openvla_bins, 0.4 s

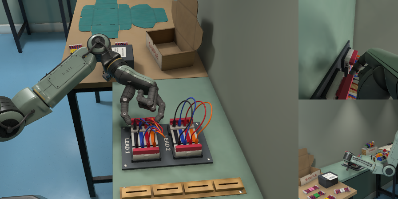R -17 61 836, 6 95 -31, 100 -4 6, 42, tips 21 14 144, 20 96 143, 8 54 76, -13 52 67. Base. Camera 633, 1 -77 -64

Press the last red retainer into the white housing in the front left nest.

128 131 131 125 128 127 59 128 128 128 128 128 128 128 128 128 128 128 128 128 128 128
